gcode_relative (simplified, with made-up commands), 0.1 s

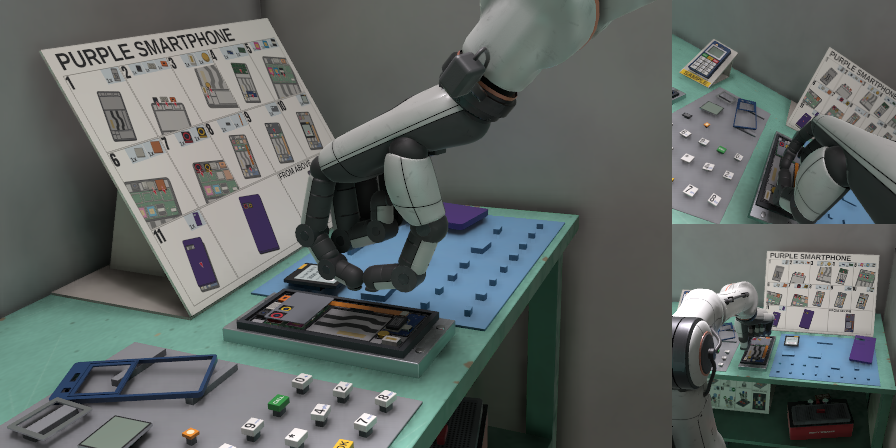R 587 61 823, 5 9 -99, 99 -10 5, 0, tips 24 57 152, 28 77 156, 10 63 87, -14 61 78, -32 60 71. Base. Camera 281 654 1098, 47 -83 -30, -88 -47 -5

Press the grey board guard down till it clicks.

M100 (thumb) 0.4 3.9 -1.6
M100 (index) 0.5 -4.3 -2.1
M100 (middle) 0.0 -0.5 2.5
M100 (ring) 0.1 -0.9 2.1
M100 (little) 0.6 -0.8 1.7
